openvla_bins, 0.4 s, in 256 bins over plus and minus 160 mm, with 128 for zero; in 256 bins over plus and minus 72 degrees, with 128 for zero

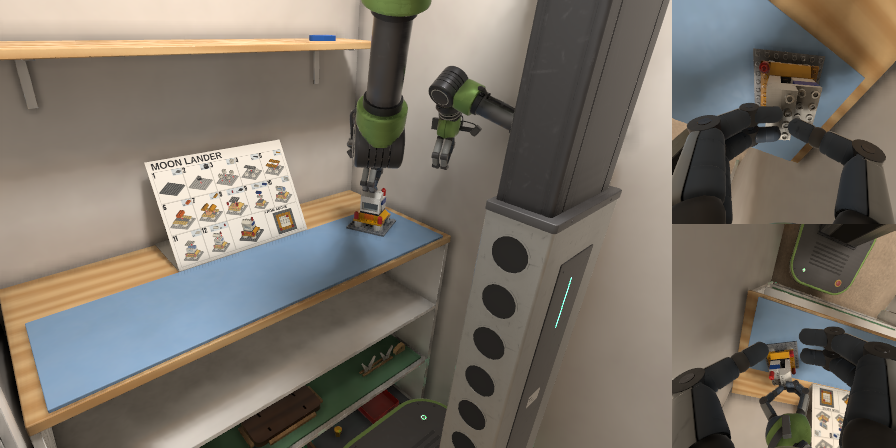R 300 -160 1191, -3 90 44, -46 38 -81, 30, tips 0 -24 129, 12 23 130, -12 23 130. L 116 -107 1341, 0 88 48, 42 -44 80, 5, tips 0 13 127, 12 -10 129, -12 -10 129. Base. Camera 626, 3 -90 -44

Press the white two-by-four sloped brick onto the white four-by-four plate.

128 128 128 128 128 128 61 128 128 128 128 128 128 128 128 128 126 136 80 126 128 129 109 128 150 137 128 106 135 128 106 135 128 128 128
